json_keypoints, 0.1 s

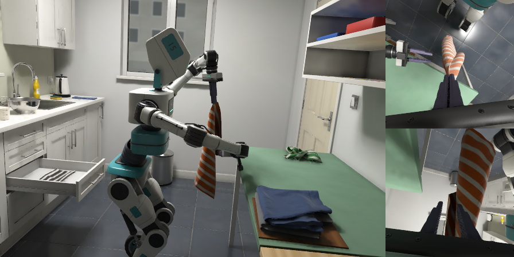R 472 6 868, -25 90 -35, -96 -27 0, 38. L 383 99 1152, 15 8 -98, -64 76 -4, 2. Base. Camera 365 -1690 1353, -5 98 -20, 100 7 7
{"right": {"points": [501.8, -102.8, 909.8, 499.3, 13.5, 868.5, 443.9, -2.1, 868.3]}, "left": {"points": [364.6, 88.8, 1270.0, 376.0, 107.1, 1151.4, 390.1, 90.3, 1152.2]}, "base": [0.0, 0.0, 0.000]}

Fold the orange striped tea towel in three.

{"right": {"points": [496.6, -83.3, 903.9, 494.2, 32.9, 862.5, 438.7, 17.4, 862.3]}, "left": {"points": [364.5, 88.9, 1270.1, 376.6, 106.4, 1151.6, 389.4, 91.0, 1152.3]}}
